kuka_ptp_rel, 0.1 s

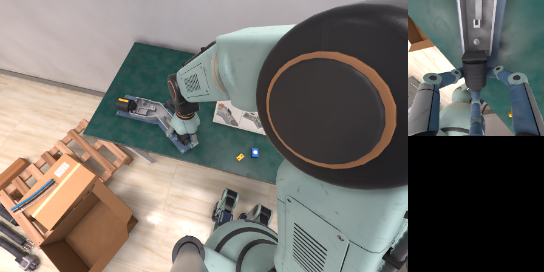R joints -56 28 108 2 45 107, 190 396 59, -21 1 -98, 58 -80 -13, 41, tips 0 -29 146, 25 13 145, -25 14 146. Torso joints 189. Base. Camera 27 235 642, 32 16 -93, 45 -90 0

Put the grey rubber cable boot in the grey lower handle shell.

PTP_REL {A1 0.20, A2 0.06, A3 -0.05, A4 0.01, A5 0.00, A6 -0.21}
GRIP(26.0)
SET_thumb({thumb_x 0.0, thumb_y -1.5, thumb_z 0.0})
